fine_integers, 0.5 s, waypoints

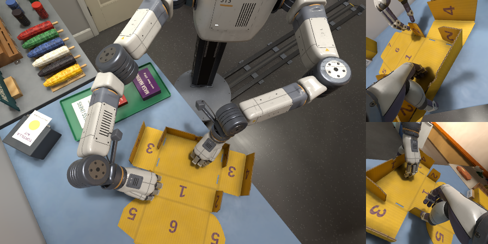R 681 -294 887, -7 6 -100, 27 96 4, 21, tips 15 30 125, 21 66 125, 4 64 126, -13 66 122, -28 69 109. L 565 -101 829, -18 17 -97, -71 66 25, 84, tips 15 2 124, 21 -99 125, 4 -95 125, -13 -97 122, -28 -96 106. Base. Camera 735 -216 1537, -36 5 -93, 1 100 5
68139,-29401,88732,-4186,-30312,-769,2067,1457,2953,12475,2090,6592,12549,430,6449,12577,-1252,6568,12203,-2756,6855,10891,56456,-10087,82897,12156,-27681,-3465,8421,1504,227,12421,2109,-9875,12503,399,-9513,12523,-1294,-9657,12158,-2759,-9620,10649,0,0,0

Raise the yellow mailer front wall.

68371,-29499,85749,-4170,-30294,-779,125,1466,4044,12483,2089,5603,12554,431,5325,12584,-1253,5443,12158,-2753,5967,10891,56440,-9911,81702,12046,-27481,-3967,8664,1395,96,12453,2109,-9663,12586,398,-10498,12618,-1288,-9642,12154,-2802,-9695,10656,-1,-2,6
